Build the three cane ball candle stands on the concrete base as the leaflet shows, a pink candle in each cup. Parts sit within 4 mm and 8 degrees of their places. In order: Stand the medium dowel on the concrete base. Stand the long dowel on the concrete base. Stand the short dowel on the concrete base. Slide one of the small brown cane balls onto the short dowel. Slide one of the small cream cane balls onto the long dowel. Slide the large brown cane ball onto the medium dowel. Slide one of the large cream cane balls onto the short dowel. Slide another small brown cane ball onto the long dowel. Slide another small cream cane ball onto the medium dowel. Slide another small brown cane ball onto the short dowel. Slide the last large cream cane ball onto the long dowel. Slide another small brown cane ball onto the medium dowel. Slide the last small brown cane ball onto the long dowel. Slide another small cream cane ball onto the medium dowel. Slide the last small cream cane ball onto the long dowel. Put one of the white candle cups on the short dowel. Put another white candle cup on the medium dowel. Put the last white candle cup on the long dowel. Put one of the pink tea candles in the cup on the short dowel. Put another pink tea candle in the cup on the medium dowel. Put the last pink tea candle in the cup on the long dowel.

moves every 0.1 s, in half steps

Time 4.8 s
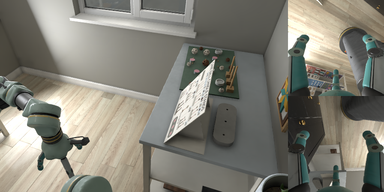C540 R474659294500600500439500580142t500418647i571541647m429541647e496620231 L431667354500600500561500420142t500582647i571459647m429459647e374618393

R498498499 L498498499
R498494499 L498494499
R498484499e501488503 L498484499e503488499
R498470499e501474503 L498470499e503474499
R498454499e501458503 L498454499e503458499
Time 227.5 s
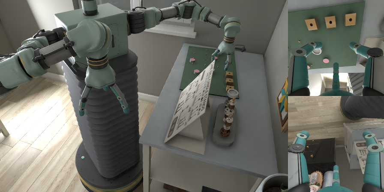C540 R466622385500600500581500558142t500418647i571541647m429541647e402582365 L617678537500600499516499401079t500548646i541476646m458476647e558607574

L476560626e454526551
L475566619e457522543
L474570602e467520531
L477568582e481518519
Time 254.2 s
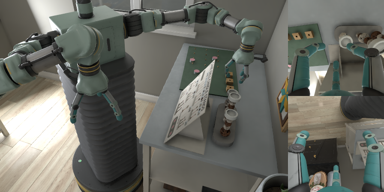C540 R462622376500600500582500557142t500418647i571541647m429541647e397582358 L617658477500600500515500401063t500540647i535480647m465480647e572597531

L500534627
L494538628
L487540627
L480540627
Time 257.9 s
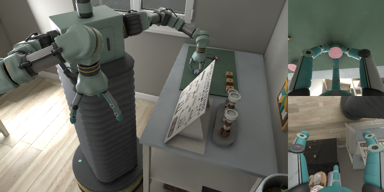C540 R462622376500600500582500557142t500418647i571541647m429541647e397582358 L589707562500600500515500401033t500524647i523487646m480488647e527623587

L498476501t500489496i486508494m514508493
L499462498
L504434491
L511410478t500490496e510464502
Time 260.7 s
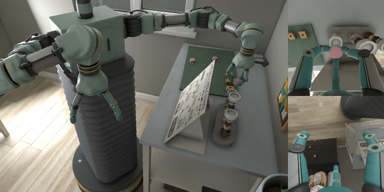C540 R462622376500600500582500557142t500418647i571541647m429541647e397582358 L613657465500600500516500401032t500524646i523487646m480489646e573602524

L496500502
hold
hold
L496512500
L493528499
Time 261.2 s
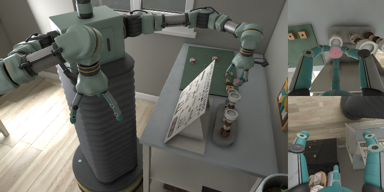C540 R462622376500600500582500557142t500418647i571541647m429541647e397582358 L613658465501600500516500401032t500524646i523487646m480489646e573602524

L493548499
L496558500500500500500
L496552500
L496538500
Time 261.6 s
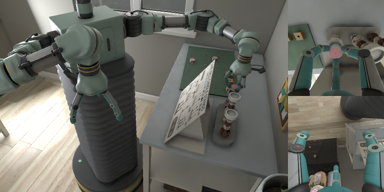C540 R462622376500600500582500557142t500418647i571541647m429541647e397582358 L613668465500600500516500401032t500524646i523487646m480489646e573606524

L496518502500500500500
Lt500489495m513507494
hold
hold
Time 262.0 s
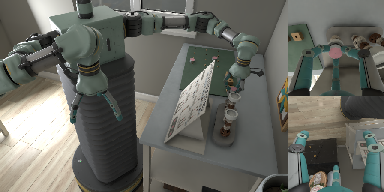C540 R462622376500600500582500557142t500418647i571541647m429541647e397582358 L613670465500600500516500401032t500523646i523487646m480488646e573607524

L497500499t500493497i491506497m509505497
L497506499
L497508499
L497506499
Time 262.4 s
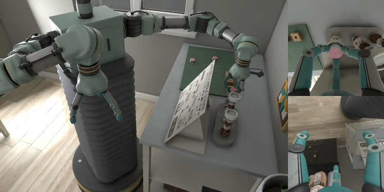C540 R462622376500600500582500557142t500418647i571541647m429541647e397582358 L613671465500600500516500401033t500524646i523487646m480488647e573607524

hold
hold
L496498502
hold
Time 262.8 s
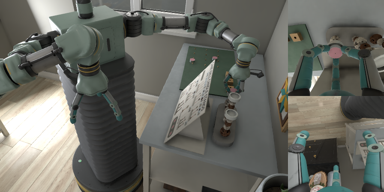C540 R462622376500600500582500557142t500418647i571541647m429541647e397582358 L613672465500600500516500401033t500524646i523487646m480488647e573608524

hold
hold
hold
L496496502t500496499i495503498m505503498
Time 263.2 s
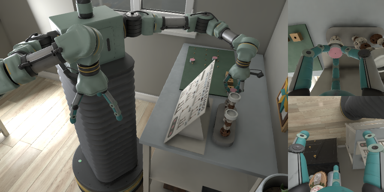C540 R462622376500600500582500557142t500418647i571541647m429541647e397582358 L613672465500600500516500401032t500524646i523487646m480488647e573608524

L496494500t500499500i499500500m501500500
Lt500502500i501499500m499499500
Lt500503500i502499500m498499500
L498496501t500504500i503498500m497498500
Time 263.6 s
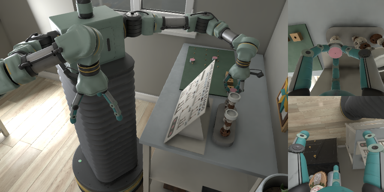C540 R462622376500600500582500557142t500418647i571541647m429541647e397582358 L613672465500600500516500401036t500526646i525486647m479487647e573607524

Lt500508500i507496500m491495500
L498494501t500512500i510494500m487493500
L496492500i508495500
L496478500t500507500
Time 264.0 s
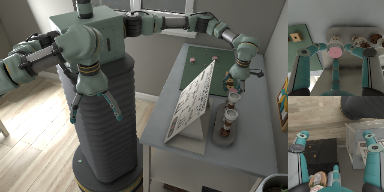C540 R462622376500600500582500557142t500418647i571541647m429541647e397582358 L613672465500600500516500401059t500537646i533481647m468481647e573607524

L496464502
L500444509
L505436522
L513446554500498500500
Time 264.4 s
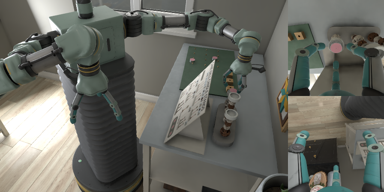C540 R462622376500600500582500557142t500418647i571541647m429541647e397582358 L613664466500600500516500401064t500540646i535480647m465480647e573604525

L519466590500494500500
L520490618500490500500
L517506634500488500500
L511516639500490500500
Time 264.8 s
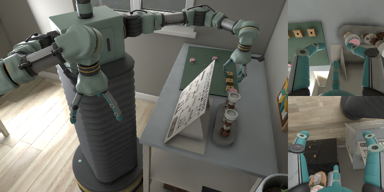C540 R462622376500600500582500557142t500418647i571541647m429541647e397582358 L617661484500600500521500402064t500540646i535480647m465480647e570603538

L505520640500490500500
L498524640500490500500
L492526638502490499500
L486526639502490499500
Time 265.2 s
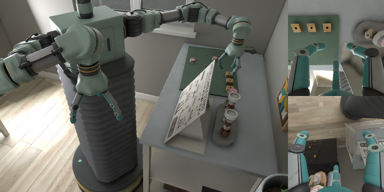C540 R462622376500600500582500557142t500418647i571541647m429541647e397582358 L617666508500600500527500404064t500540646i535480647m465480647e563604554

L481528637500490500500
L476528638500490500500
Re504500500 L473530635500490500500e447502570
L468530635500490500500e445506566
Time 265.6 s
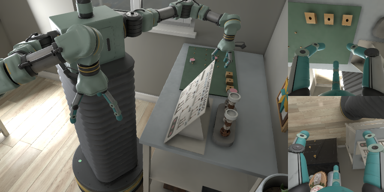C540 R462622376500600500582500557142t500418647i571541647m429541647e397582358 L614671532500600500532500405064t500540646i535480647m465480647e553604568

L465532634500490500500e442506561
L460532633500490500500e441502559
Re504500500 L457530632500490500500e441504555
L452532630500490500500e441506550
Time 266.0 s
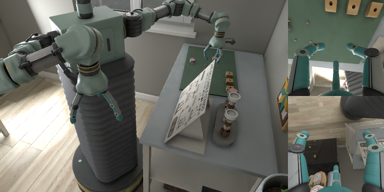C540 R462622376500600500582500557142t500418647i571541647m429541647e397582358 L608677555500600500538500408064t500540646i535480647m465480647e543605579

L449532629500490500500e440510546
L446536627500490500500e443512542
L443536626502490499500e441514538
L441542623502490499500e445520534
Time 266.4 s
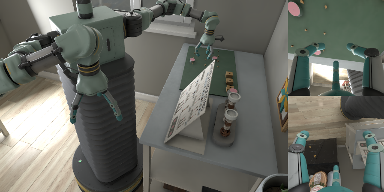C540 R462622376500600500582500557142t500418647i571541647m429541647e397583358 L599684577500600500544500410064t500540646i535480647m465480647e532607587

L441544618502490499500
L442550604500492500500
L451552586500494500500
L465546557500496500500
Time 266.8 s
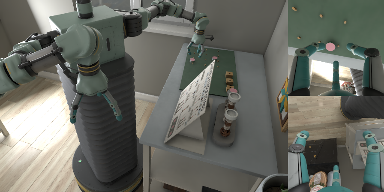C540 R462622376500600500582500557142t500418647i571541647m429541647e397582358 L590693596500600500548500412064t500540646i535480647m465480647e523610591

L480536531
L491520512
hold
hold
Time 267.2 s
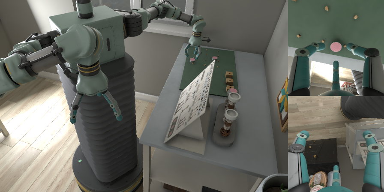C540 R462622376500600500582500557142t500418647i571541647m429541647e397582358 L587698600500600500549500413064t500540646i535480647m465480647e522613591

hold
L498520501t500496500i496502500m504503500e506520494
L498542501t500495500i495503500m505503500e504536491
L500552500t500495500
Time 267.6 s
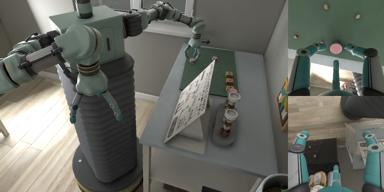C540 R461622376500600500582500557142t500418647i571541647m429541647e397582358 L587703600500600500549500413056t500536647i532482647m469482647e523616591

L500542500t500495500i495503500m505503500
L497522499t500495500i495503500m505503500
Lt500495500i495503500m505503500
Lt500495500i495503500m505503500
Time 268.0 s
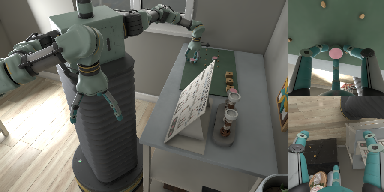C540 R462622376500600500582500557142t500418647i571541647m429541647e397582358 L587707600500600500549500413044t500530646i526485647m474485647e524620590

Lt500495500i495503500m505503500
Lt500495500i495503500m505503500
L498498501t500495500i495503500m505503500
Lt500495500i495503499m506503499
Lt500497499i495503498m506503498
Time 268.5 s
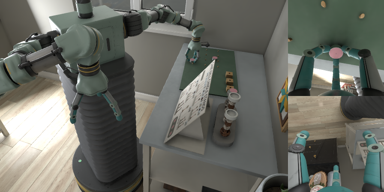C540 R462622376500600500582500557142t500418647i571541647m429541647e397582358 L587707600500600500549500413034t500525647i522487647m478488648e524620590

L498494501t500493497i490506495m511506495
L498488501t500490495i485508493m515509492
L498476501i486508493
L499460498m514508493
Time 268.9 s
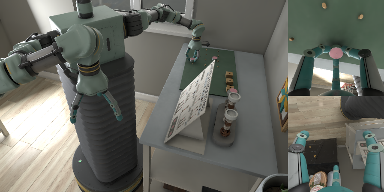C540 R462622376500600500582500557142t500418647i571541647m429541647e397582358 L588705600500600500549500413032t500525646i521488646m479489647e524619590

L508438485t500490496
L521418466
L537412442e523454492
L551414421e538458482
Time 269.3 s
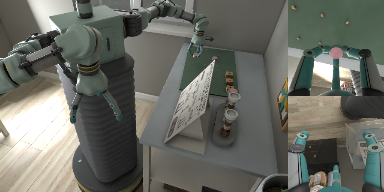C540 R461622376500600500582500557142t500418647i571541647m429541647e397582358 L592692593500600500549500413032t500525646i521488646m479489647e524611590

L557424403e548470474
L560430395
L556438388
L552440386
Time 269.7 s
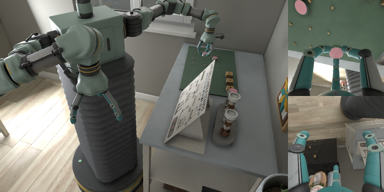C540 R462622376500600500582500557142t500418647i571541647m429541647e397582358 L603680575500600500549500413032t500525646i521488646m479489647e533605586

L548444381e560486456
L545446381e559494450
L540450376e560500447
L538452375
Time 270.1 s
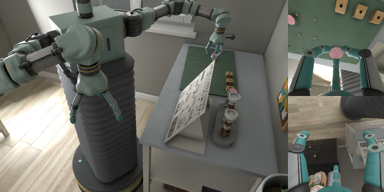C540 R462622376500600500582500557142t500418647i571541647m429541647e397582358 L610673557500600500549500413032t500525646i521488646m479489647e543603578

L531456372
L528458369
L522460368500502500500
L518462368
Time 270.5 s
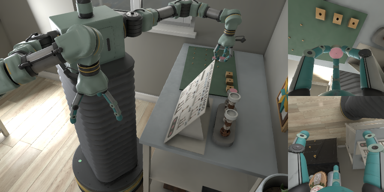C540 R462622376500600500582500557142t500418647i571541647m429541647e397582358 L616665532500600500548500413032t500525646i521488646m479489647e553603568

L512464366
L507466365
L501468363
L497470363
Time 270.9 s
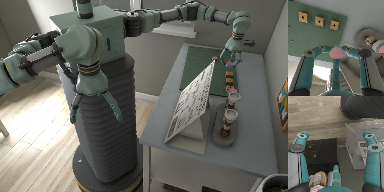C540 R462622376500600500582500557142t500418647i571541647m429541647e397582358 L618660511500600500548500412032t500525646i521488646m479489647e562604555

L491472364
Re504502500 L488474363499500498500e540496406
L484476364
L480476365
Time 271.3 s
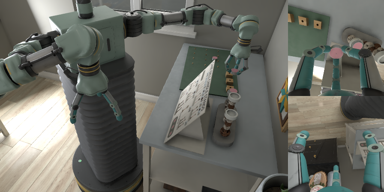C540 R462622376500600500582500557142t500418647i571541647m429541647e397582358 L617656487500600500548500412032t500525646i521488646m479489647e569604539

L476478366
L473480365
L470482364
L469484367
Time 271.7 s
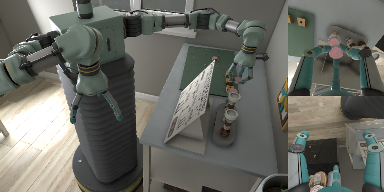C540 R462622376500600500582500557142t500418647i571541647m429541647e397582358 L613653464500600500548500412032t500525646i521488646m479489647e574603522

L471484377
L473486394
L479488423i487507494m513509494
L484492449
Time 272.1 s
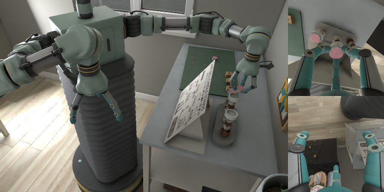C540 R462622376500600500582500557142t500418647i571541647m429541647e397582358 L609652444500600500548500412032t500525646i521488646m479489647e575601506

L490494473
hold
hold
hold
hold
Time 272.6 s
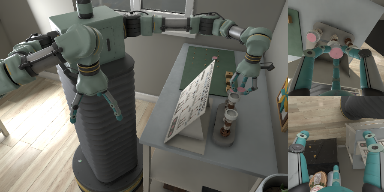C540 R462622376500600500582500557142t500418647i571541647m429541647e397582358 L608651441500600500548500412032t500525646i521488646m479489647e574601502

B498502496
B491509484
B483520466
B475530450
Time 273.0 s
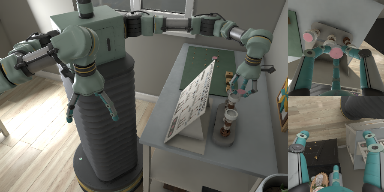C540 R457622378500600501585500553142t500418647i571541647m429541647e392582364 L607651436500600501544500410032t500525646i521488646m479489647e576601501

B470536439
B466539434
B466540433
B469537438
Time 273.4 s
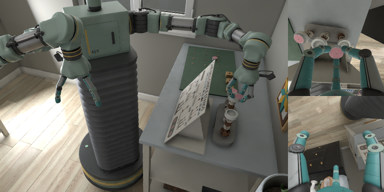C540 R445621396500600500592500539142t500418647i571541647m429541647e376582394 L602651428500600500529500404032t500525646i521488646m479489647e582601494

B475530449
B483520465
Lt500489496i488508495m514508494 B492509483
hold
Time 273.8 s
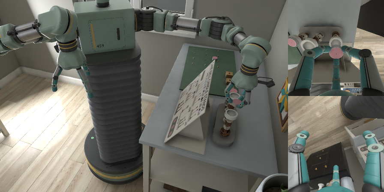C540 R438621409500600500596500527142t500418647i571541647m429541647e369583412 L597652420500600500516500401032t500525646i521488646m479489647e585601488

hold
hold
hold
hold
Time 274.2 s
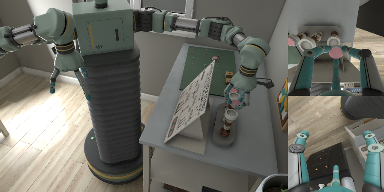C540 R436622407500600501596500527142t500418647i571541647m429541647e369582412 L596651419500600500516500401032t500525646i521489646m479489647e585601489

hold
hold
hold
hold
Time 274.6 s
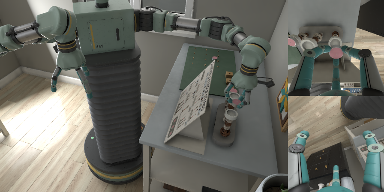C540 R437622408500600500596500527142t500418647i571541647m429541647e370582412 L597651420500600500516500401032t500525646i521489646m479489647e585601489

hold
hold
hold
E505501
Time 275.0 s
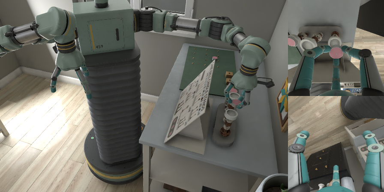C540 R437622408500600500596500527142t500418647i571541647m429541647e370582412 L597651419500600500516500401032t500525646i521489646m479489647e585601489

E527506
E558514
E589521
E606524
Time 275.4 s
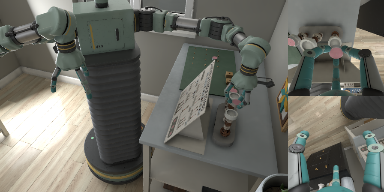C540 R437622408500600500596500527142t500418647i571541647m429541647e370582412 L597651419500600500516500401032t500525646i521489646m479489647e585601489

E602523
R497498502 E577517
hold
hold
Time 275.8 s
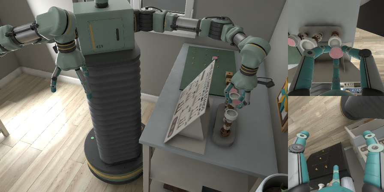C540 R437622408500600500596500527142t500418647i571541647m429541647e370582412 L597651419500600500516500401032t500525646i521489646m479489647e585601489

hold
hold
hold
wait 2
L496510507
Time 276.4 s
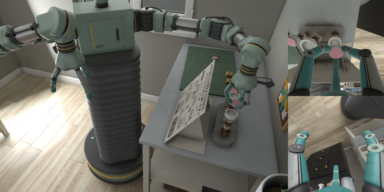C540 R437622408500600500596500527142t500418647i571541647m429541647e369582412 L597651419500600500516500401032t500525646i521489646m479489647e585601489

L497526511
L497548511
L498556507
L497552505i487507494m512509494
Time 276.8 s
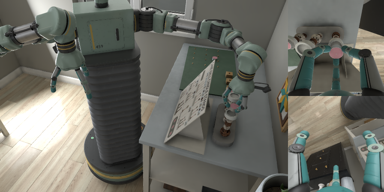C540 R437622408500600500596500527142t500418647i571541647m429541647e369582412 L597660421500600500516500401032t500525646i521488646m479489647e586605491

L497536503
L497518503
hold
L497498503
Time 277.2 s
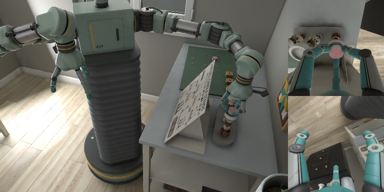C540 R437622408500600500596500527142t500418647i571541647m429541647e369582412 L596664421500600500516500401032t500525646i521488646m479489647e586608491

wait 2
L499502502
L499508502
L497510503
L496508501
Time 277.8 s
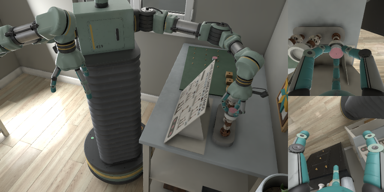C540 R437622408500600500596500527142t500418647i571541647m429541647e369582412 L597665421500600500516500401032t500525646i521488646m479489647e586609491

hold
hold
hold
Lt500492497i491506496m510506496
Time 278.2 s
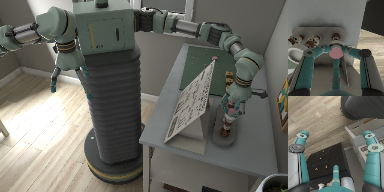C540 R437622408500600500596500527142t500418647i571541647m429541647e369582412 L596666421500600500516500401032t500525646i521488646m479489647e586609491

L497494503t500497499i497502499m504502499
Lt500501500i501500500m499500500
Lt500502500i502499500m498499500
L499496502t500503500i503498500m497499500
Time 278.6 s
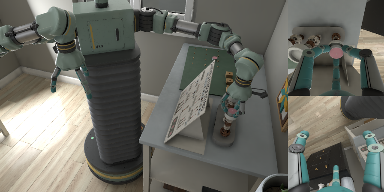C540 R437622408500600500596500527142t500418647i571541647m429541647e369582412 L596666421500600500516500401037t500527646i523487647m477488647e586609491

Lt500504500i503498500m497498500
Lt500512500i510494500m489493500
L496492501i510494500
L496480501i509495500m492494499
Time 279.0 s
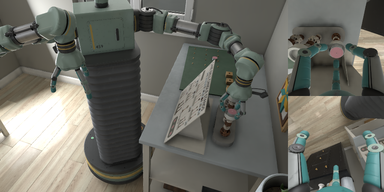C540 R437622408500600500596500527142t500418647i571541647m429541647e369582412 L596665421500600500516500401058t500538647i532482647m468482647e586609491

L497464503
L500440508
L506424521
L515422550500494500500
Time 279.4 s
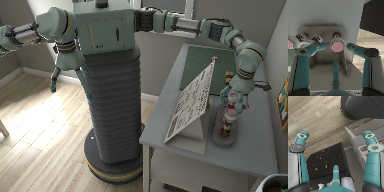C540 R437622408500600500596500527142t500418647i571541647m429541647e369582412 L597656423500600500516500401063t500540646i535480647m466480646e587605492

L526432580500488500500
L533454607500482500500
L537472623500478500500
L539488630500478500500
